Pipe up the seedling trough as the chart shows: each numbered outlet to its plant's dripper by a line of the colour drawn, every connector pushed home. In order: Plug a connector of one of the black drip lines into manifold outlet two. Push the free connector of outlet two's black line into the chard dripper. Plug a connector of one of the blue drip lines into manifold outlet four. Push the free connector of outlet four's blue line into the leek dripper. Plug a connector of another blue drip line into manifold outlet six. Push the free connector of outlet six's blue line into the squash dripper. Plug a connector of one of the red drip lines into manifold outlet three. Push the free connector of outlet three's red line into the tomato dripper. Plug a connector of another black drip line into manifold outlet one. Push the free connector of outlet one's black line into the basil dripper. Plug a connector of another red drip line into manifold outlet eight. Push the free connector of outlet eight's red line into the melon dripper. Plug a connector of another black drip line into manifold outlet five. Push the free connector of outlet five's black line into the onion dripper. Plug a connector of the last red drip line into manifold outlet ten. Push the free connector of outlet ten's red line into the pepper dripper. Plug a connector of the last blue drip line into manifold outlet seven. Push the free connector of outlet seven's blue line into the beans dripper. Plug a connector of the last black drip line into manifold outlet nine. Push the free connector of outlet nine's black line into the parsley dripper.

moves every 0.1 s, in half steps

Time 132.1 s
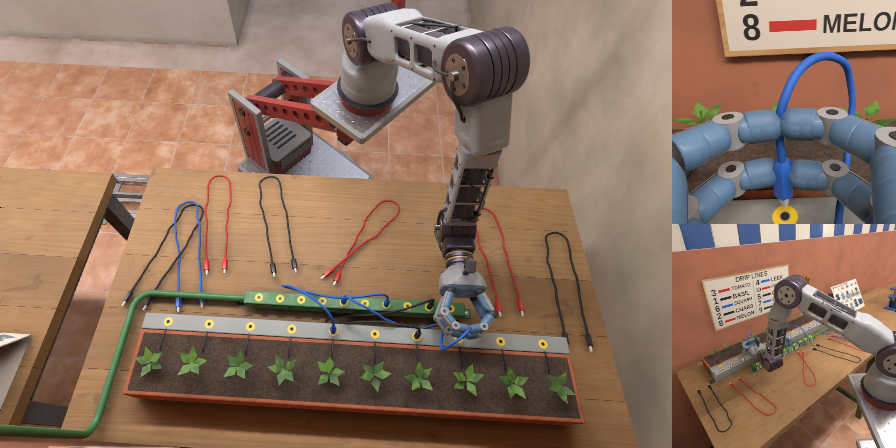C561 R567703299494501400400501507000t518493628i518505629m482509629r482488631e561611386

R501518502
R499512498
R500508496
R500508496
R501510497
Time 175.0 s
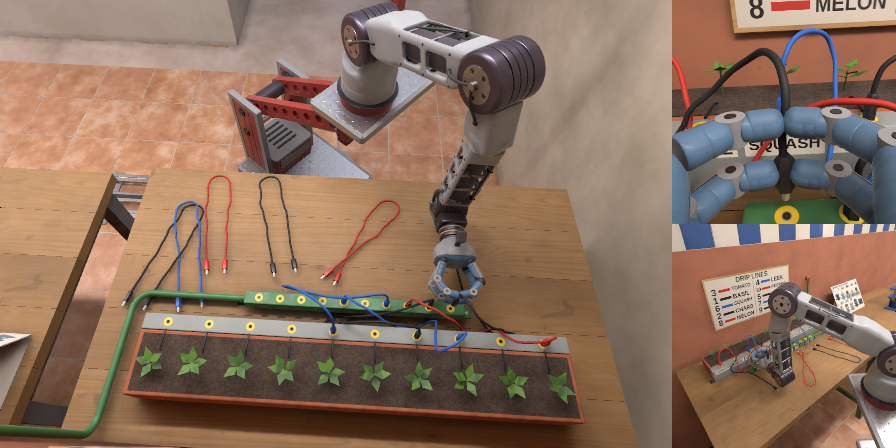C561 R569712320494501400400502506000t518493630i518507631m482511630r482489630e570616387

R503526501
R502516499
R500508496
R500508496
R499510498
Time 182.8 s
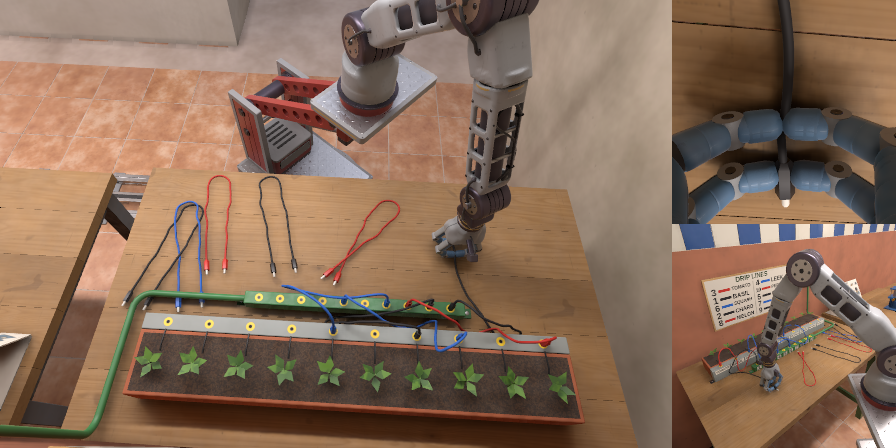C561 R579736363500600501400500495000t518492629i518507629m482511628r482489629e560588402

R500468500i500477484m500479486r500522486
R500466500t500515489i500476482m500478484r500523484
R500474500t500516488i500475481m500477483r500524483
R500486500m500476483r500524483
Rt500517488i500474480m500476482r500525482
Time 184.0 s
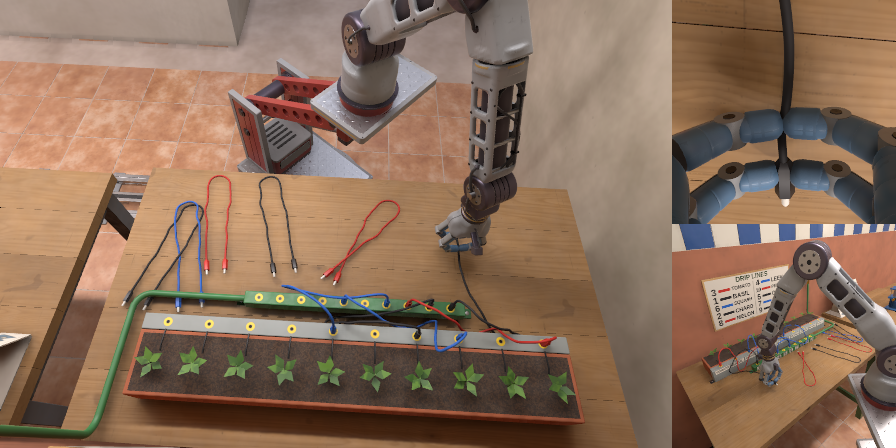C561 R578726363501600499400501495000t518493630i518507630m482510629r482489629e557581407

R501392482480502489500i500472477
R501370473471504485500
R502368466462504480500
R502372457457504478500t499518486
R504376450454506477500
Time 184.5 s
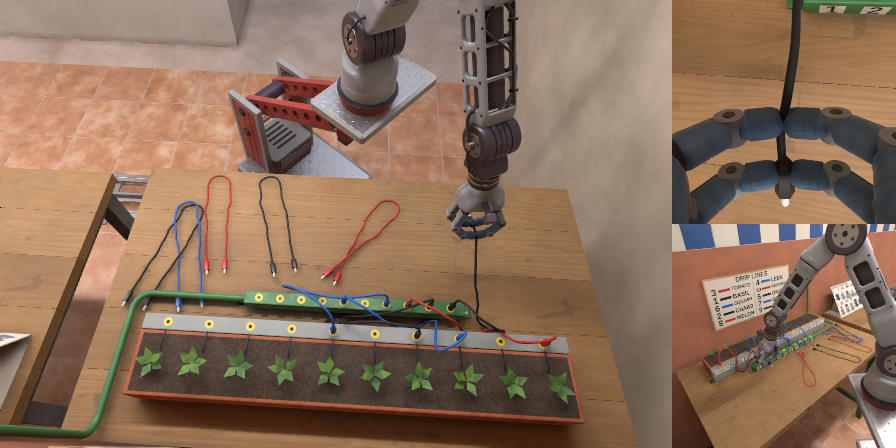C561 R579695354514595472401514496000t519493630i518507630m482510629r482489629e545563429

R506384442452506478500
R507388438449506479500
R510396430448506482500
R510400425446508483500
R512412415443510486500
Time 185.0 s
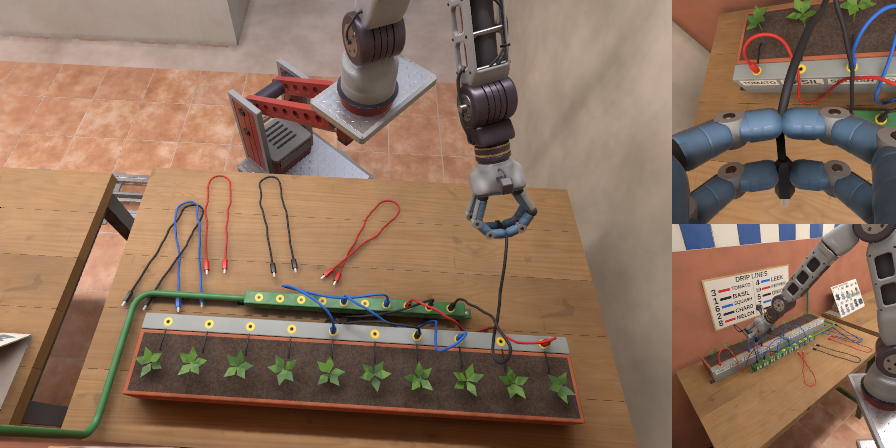C561 R582666336526570434404528492000t518493630i518506630m482510629r482489629e538557442

R514422410440512490500
R517444402438516493500t500519485m500473480
R518462395436520499500
R522500395437522507500
R524536399440526514500r500528479
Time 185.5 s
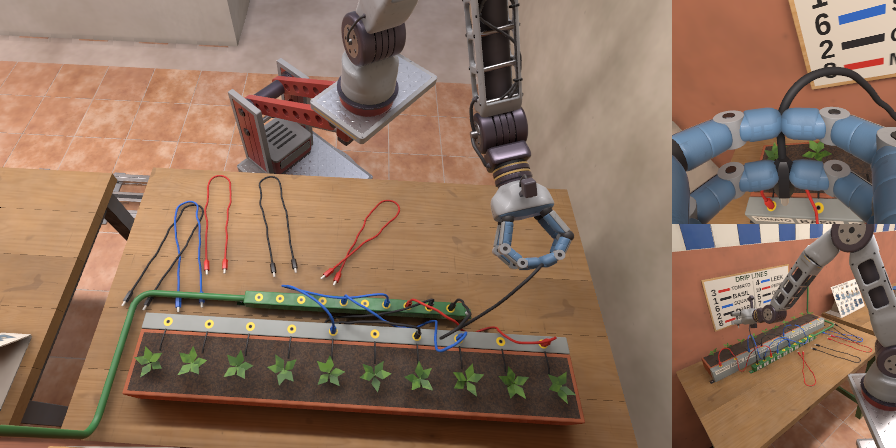C561 R585652311516525405404526491000t518492631i518506629m482510629r482489630e547565427

R525582416449528519500m500473479
R523618435459526521500
R519642460472522521500
R515652480483516521500
R512642497494508516500t500520483
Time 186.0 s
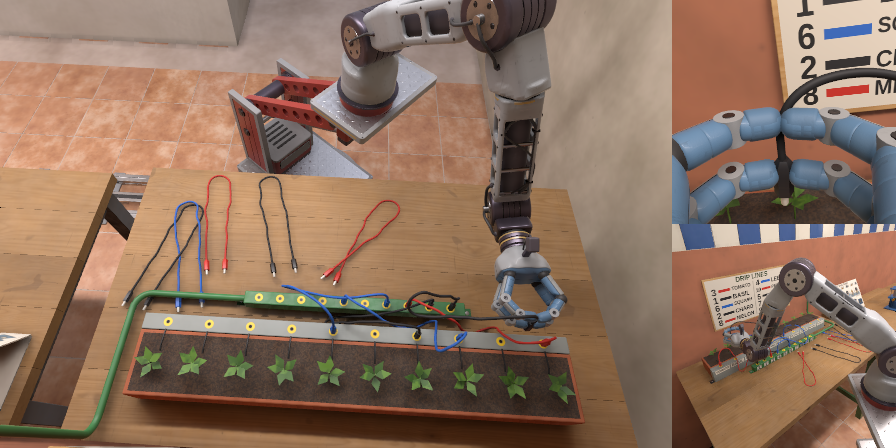C561 R589679296495496400400507505000t518492631i518506629m482510629r482489630e569598398

R506628504503504512500
R502592505506502508500
R502562505506500504500
R502528504
R503512501
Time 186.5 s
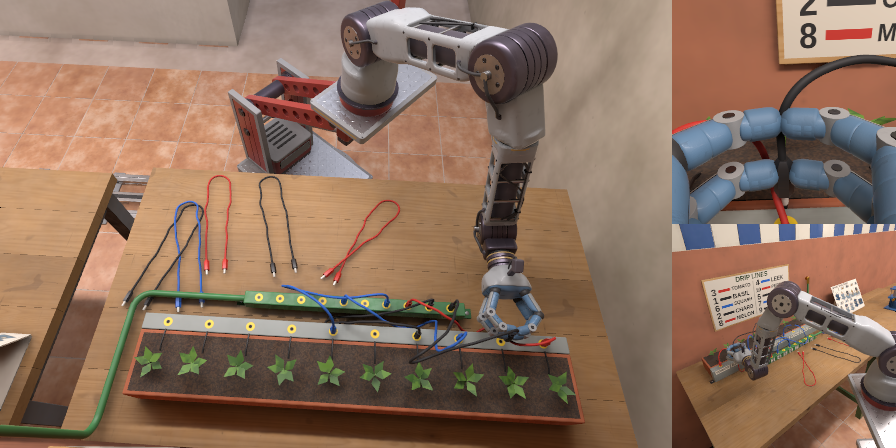C561 R590700297494498400400501506000t518492631i518506629m482510629r482489630e575613391

R500502500501500502500
hold
hold
hold
hold
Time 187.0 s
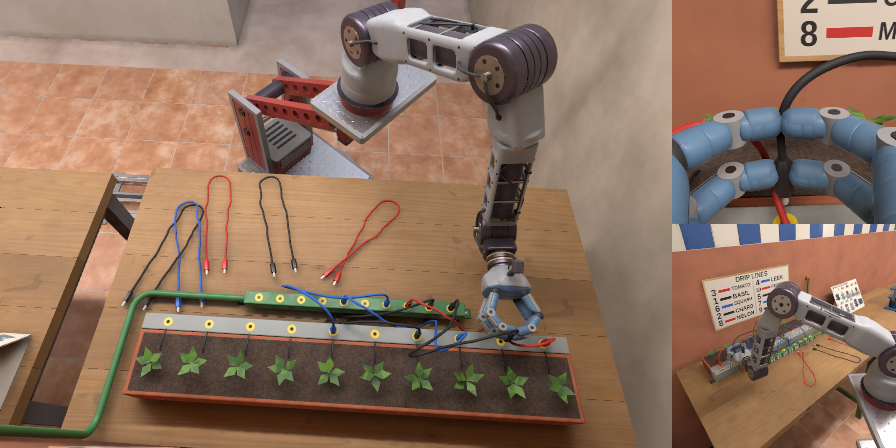C561 R590701297494499400400501506000t518492631i518506629m482510629r482489630e575613391

hold
hold
hold
hold
hold
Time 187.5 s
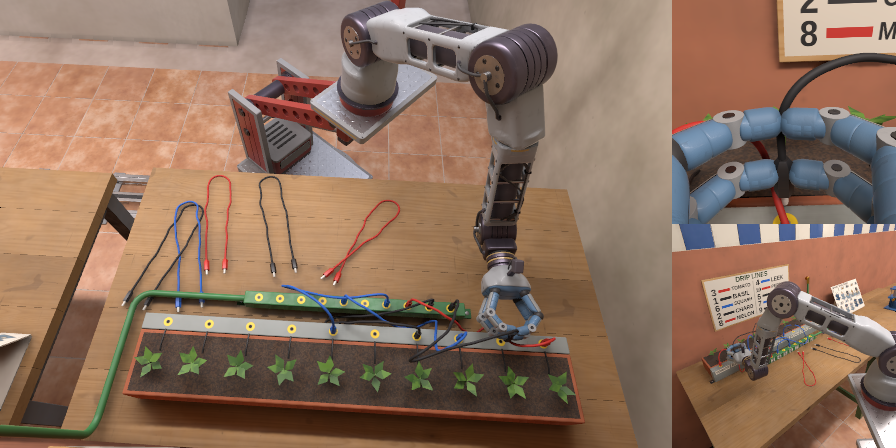C561 R590701297494499400400501506000t518492631i518506629m482510629r482489630e575613391

hold
hold
hold
hold
hold
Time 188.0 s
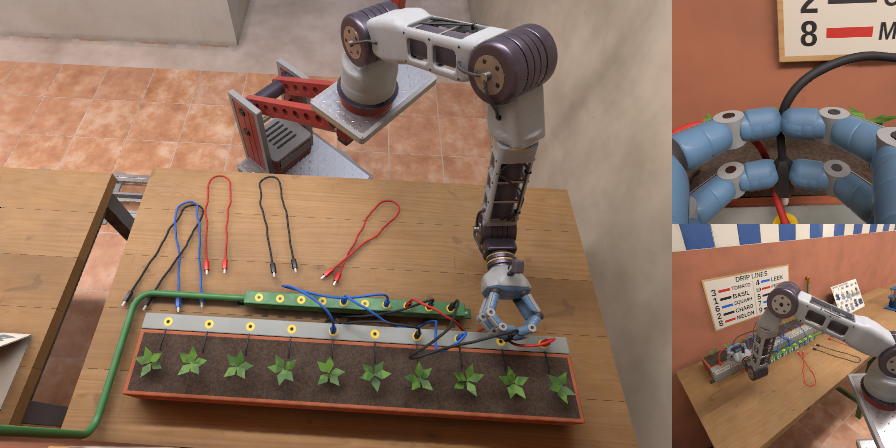C561 R590701297494499400400501506000t518492631i518506629m482510629r482489630e575613391

hold
R492504506
R485510511
R485516511
R490520507
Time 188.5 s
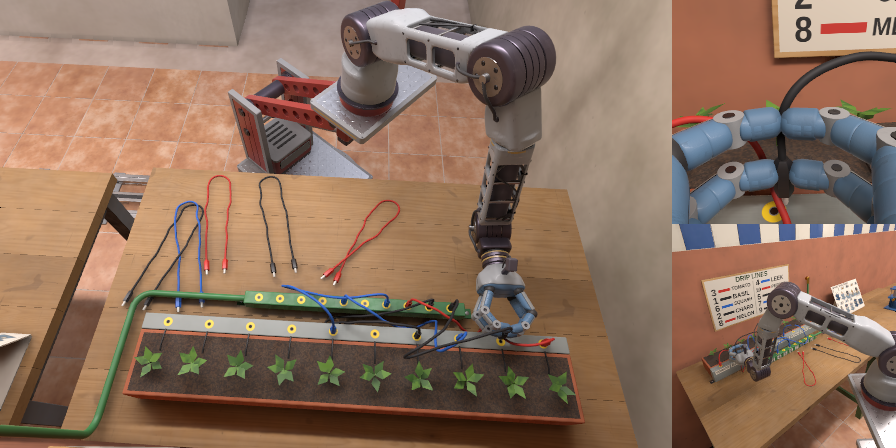C561 R588703299494499400400501506000t518492631i518506629m482510629r482489630e575614391

R495516504
R500512500
R509504500
R520502500
R529500500
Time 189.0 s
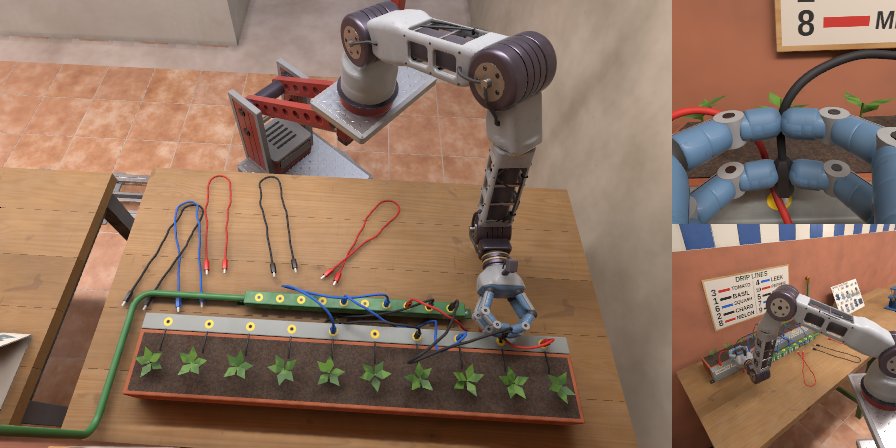C561 R590705299494499400400501506000t518492631i518506629m482510629r482489630e576616390

R532500498
R532500498
R528500498
R519500498
R506498499
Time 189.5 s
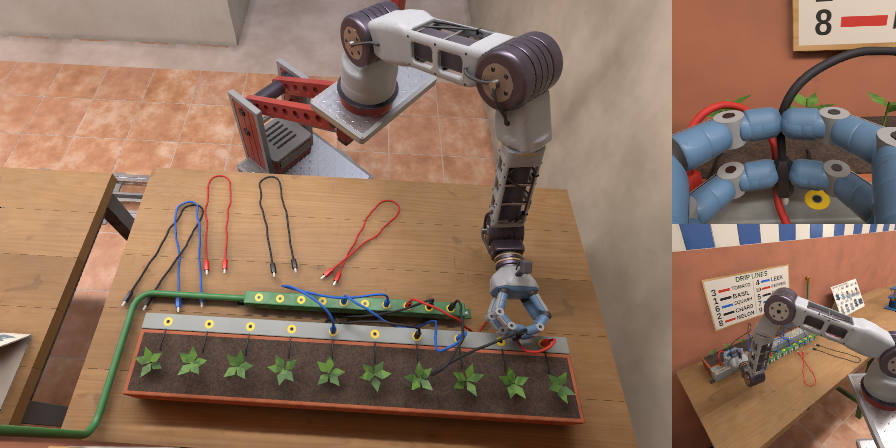C561 R596705299493499400400501507000t518492631i518506629m482510629r482489630e580617392

R488496499
R476490496
R471486494
R473484495
R480488496
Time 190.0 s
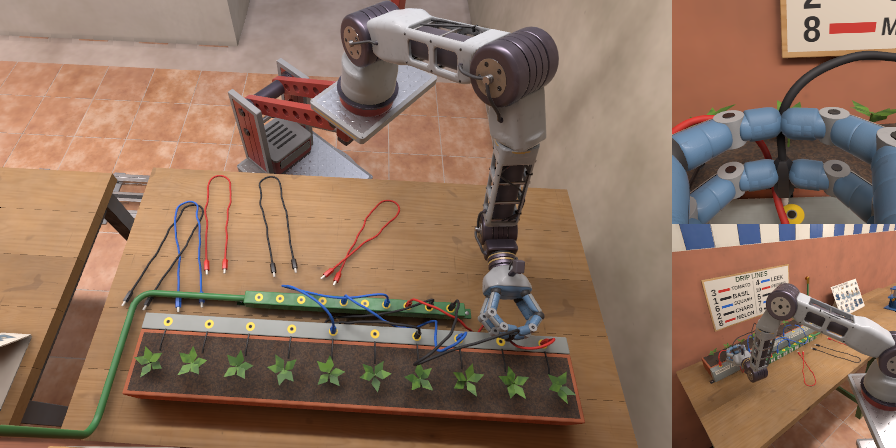C561 R590702298494499400400501506000t518492631i518506629m482510629r482489630e576615391

hold
hold
hold
hold
hold
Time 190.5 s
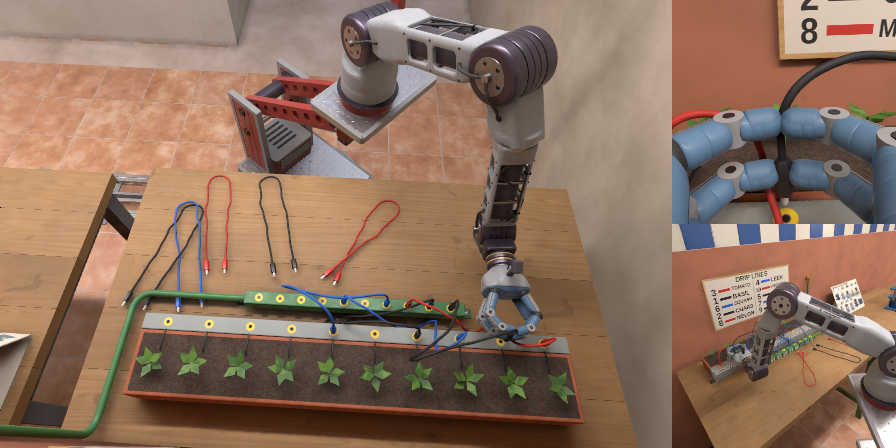C561 R590702298494499400400501506000t518492631i518506629m482510629r482489630e575614391

hold
hold
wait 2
R505492502
R509484500
R507470501
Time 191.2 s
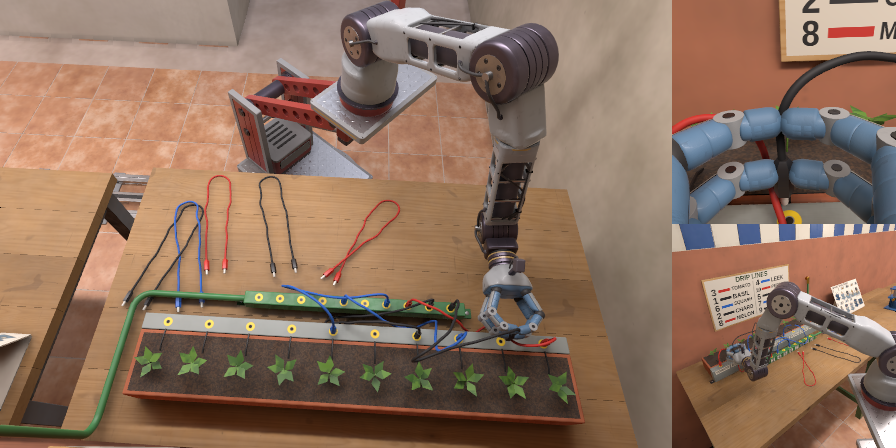C561 R591700298494499400400501506000t518492631i518506629m482510629r482489630e576613392

R497464499
R485466500
R476482500
R477504502
R483524501
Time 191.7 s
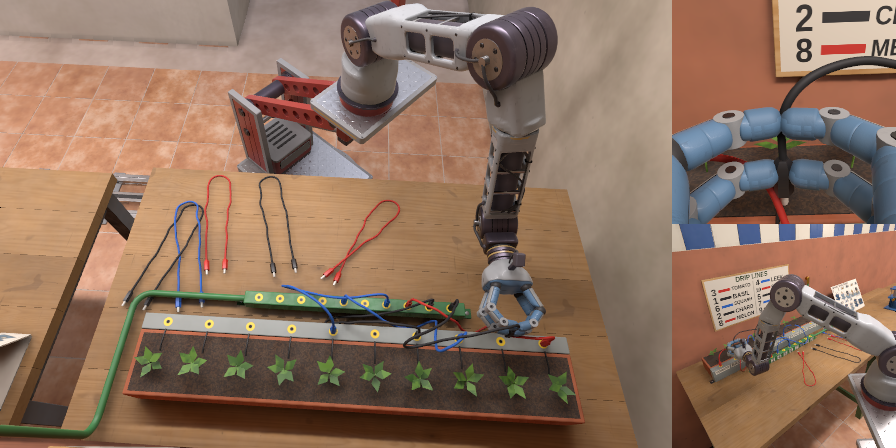C561 R587695298494499400400501506000t518492631i518506629m482510629r482489630e573608393

R492534502
R500532500
R508524498
R514518498
R517508499
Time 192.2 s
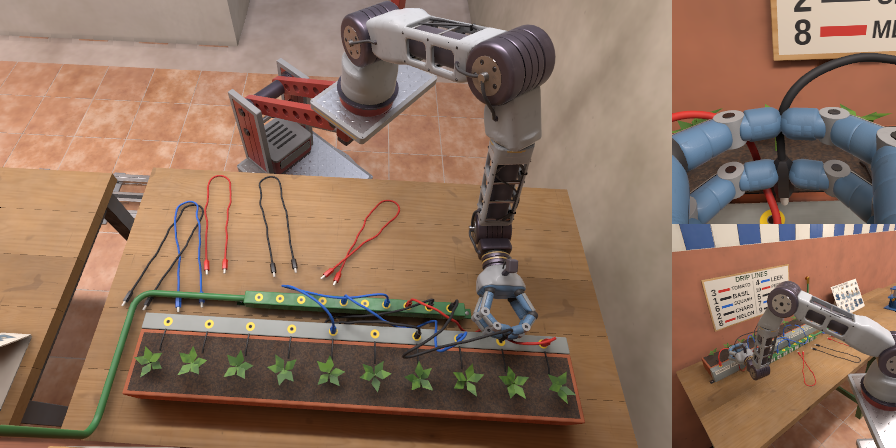C561 R588702298494499400400501506000t518492631i518506629m482510629r482489630e574613391

R515504500
R509500500
hold
hold
hold
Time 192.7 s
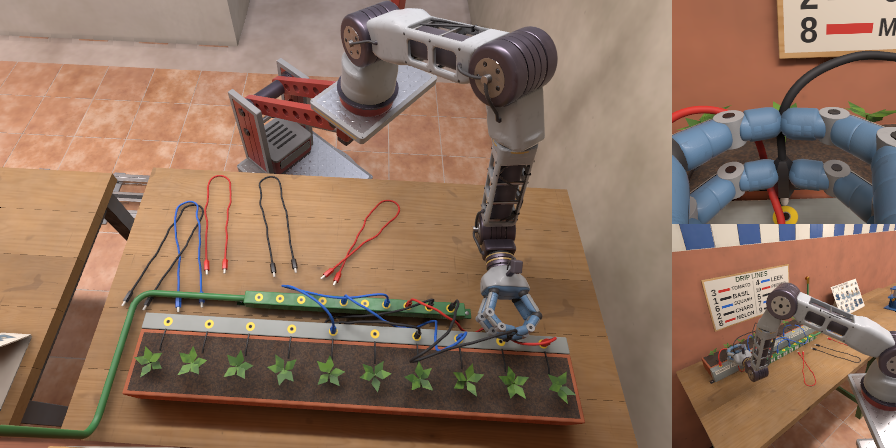C561 R590702298494499400400501506000t518492631i518506629m482510629r482489630e575614391

hold
hold
R500508504
R501516506
R502518504
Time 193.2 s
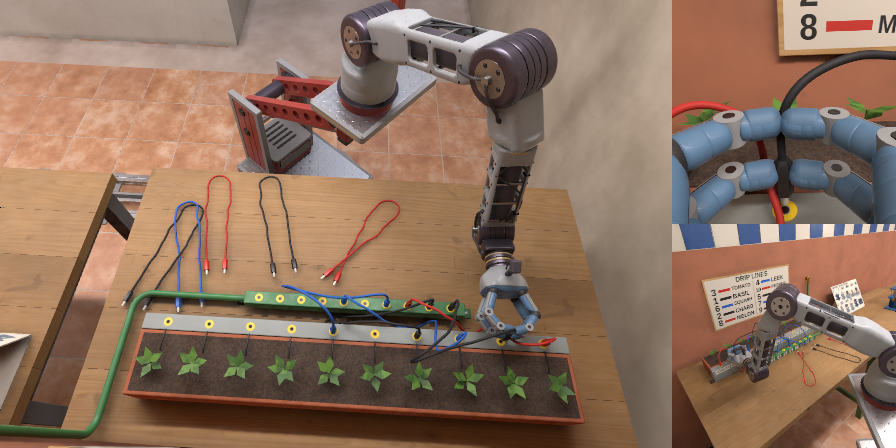C561 R590704299494499400400501506000t518492631i518506629m482510629r482489630e576615391

R499510498
R498508496
R498508496
R501510497
R500512500
